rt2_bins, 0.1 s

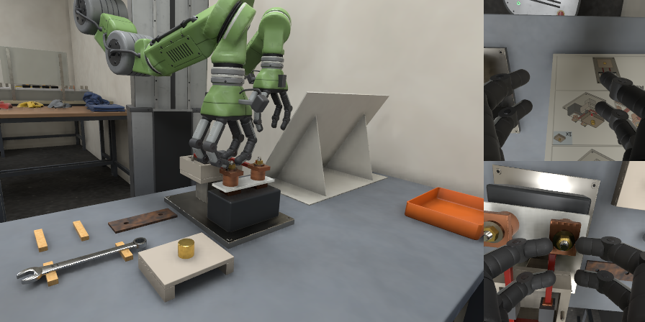R 455 -36 122, 0 0 -100, 36 -93 0, 20, tips 19 -18 130, 18 18 131, -18 17 130, -18 -17 130. L 259 179 169, 0 0 -100, -20 98 0, 71, tips 18 44 147, 18 -43 146, -18 -44 147, -18 44 146. Base. Camera 948 -262 271, -86 45 -25, 46 89 5

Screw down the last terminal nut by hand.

0 129 127 128 128 128 150 214 128 128 128 128 128 128 128 128 128 128 128 128 128 128 128 128 128 128 109 128 128 128 128 128 128 128 128 128 128 128 128 128 128 128
